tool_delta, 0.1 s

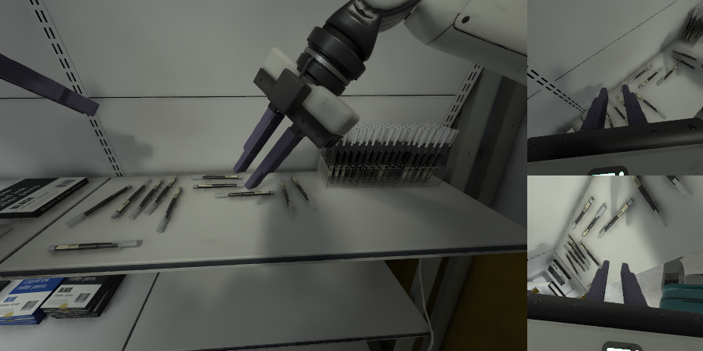R -26 149 254, -53 84 13, 58 47 -67, 24. L -318 53 329, 38 67 63, 86 0 -52, 30. Base. Head 13 31. Camera 1366, 0 51 86, 100 0 0

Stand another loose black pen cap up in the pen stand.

R453483546496490520500 L500500500500500500500 B500500500
